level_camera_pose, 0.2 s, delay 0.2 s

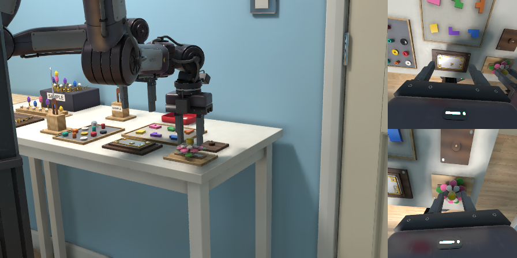R -21 356 1210, 0 100 0, 91 0 -41, 43. L -166 295 1350, 0 100 0, 84 0 -54, 86. Base. Camera 410, -1 26 96, 100 3 0
R495589553500600500591500459043 L459574587500600500584500446086 B500500500

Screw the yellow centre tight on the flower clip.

R497583550500600500591500459066
